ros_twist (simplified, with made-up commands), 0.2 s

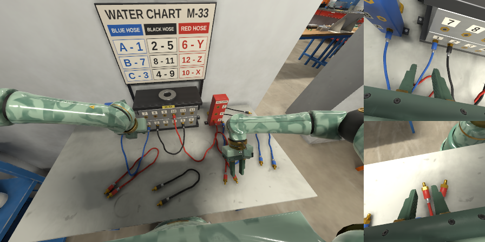R 287 -263 51, -57 -3 -82, -7 100 1, 29. L 488 146 133, 42 0 -91, 1 -100 1, 32. Base. Camera 135 -9 579, 66 -8 -75, -12 -99 0

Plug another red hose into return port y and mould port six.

right_twist: {linear: {x: 0.024, y: 0.004, z: 0.007}, angular: {x: 0.00, y: 0.00, z: 0.00}}
right_gripper: {position: 0.029}
left_twist: {linear: {x: -0.002, y: 0.001, z: 0.002}, angular: {x: 0.00, y: 0.00, z: 0.00}}
left_gripper: {position: 0.032}
cmd_vel: {linear: {x: 0.000, y: 0.000}, angular: {z: 0.00}}
